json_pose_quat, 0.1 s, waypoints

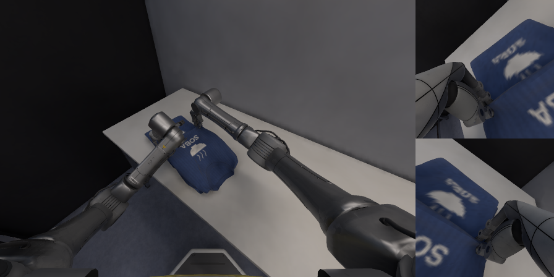R 781 63 81, -6 -6 -100, 71 69 -9, 0, tips 16 37 134, 26 52 135, 6 55 137, -11 52 131. L 622 227 80, -6 -6 -100, -71 -69 9, 2, tips 16 -34 134, 24 -52 135, 8 -54 137, -11 -52 131. Base. Head 0 46. Camera 141 6 645, 69 0 -73, 0 -100 0
{"right": {"position": [0.781, 0.063, 0.081], "rotation": [0.017, -0.389, -0.920, 0.042], "gripper": 0.000, "thumb": [0.016, 0.037, 0.134], "index": [0.026, 0.052, 0.135], "middle": [0.006, 0.055, 0.137], "ring": [-0.011, 0.052, 0.131]}, "left": {"position": [0.622, 0.227, 0.080], "rotation": [0.042, 0.920, -0.389, -0.017], "gripper": 0.002, "thumb": [0.016, -0.034, 0.134], "index": [0.024, -0.052, 0.135], "middle": [0.008, -0.054, 0.137], "ring": [-0.011, -0.052, 0.131]}, "base": [0.000, 0.000, 0.000], "head": [0.002, 0.804]}

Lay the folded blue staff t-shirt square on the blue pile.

{"right": {"position": [0.779, 0.061, 0.082], "rotation": [0.018, -0.389, -0.920, 0.041], "gripper": 0.001, "thumb": [0.020, 0.067, 0.121], "index": [0.020, 0.036, 0.127], "middle": [0.005, 0.042, 0.131], "ring": [-0.011, 0.052, 0.132]}, "left": {"position": [0.621, 0.225, 0.081], "rotation": [0.040, 0.920, -0.389, -0.016], "gripper": 0.000, "thumb": [0.020, -0.065, 0.122], "index": [0.020, -0.036, 0.127], "middle": [0.005, -0.042, 0.130], "ring": [-0.011, -0.051, 0.131]}, "base": [0.008, 0.010, 0.000], "head": [0.014, 0.806]}
